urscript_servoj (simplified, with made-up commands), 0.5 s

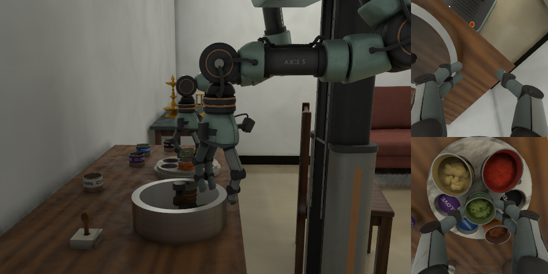R joints -20 7 101 7 -81 -146, 296 -272 57, 0 1 -100, -84 54 0, 45, tips 0 -31 145, 12 31 146, -12 31 146. L joints -33 11 123 9 -89 -54, 237 268 133, 0 -1 -100, -50 86 -1, 61, tips 0 40 145, 12 -39 146, -12 -38 146. Torso joints 931. Base. Camera 295 913 373, -5 -98 -21, -100 5 -1
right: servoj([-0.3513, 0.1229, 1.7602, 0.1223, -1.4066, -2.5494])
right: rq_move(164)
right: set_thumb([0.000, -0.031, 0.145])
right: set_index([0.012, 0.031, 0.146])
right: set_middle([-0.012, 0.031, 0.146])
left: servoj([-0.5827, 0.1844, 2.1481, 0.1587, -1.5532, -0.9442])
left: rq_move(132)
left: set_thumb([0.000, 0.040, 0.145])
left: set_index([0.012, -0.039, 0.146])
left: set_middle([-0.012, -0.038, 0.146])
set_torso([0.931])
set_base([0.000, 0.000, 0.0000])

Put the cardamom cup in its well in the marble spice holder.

right: servoj([-0.3533, 0.1227, 1.7637, 0.1220, -1.4078, -2.5473])
right: rq_move(143)
right: set_thumb([0.000, -0.038, 0.146])
right: set_index([0.012, 0.037, 0.147])
right: set_middle([-0.012, 0.037, 0.147])
left: rq_move(130)
left: set_middle([-0.012, -0.039, 0.146])
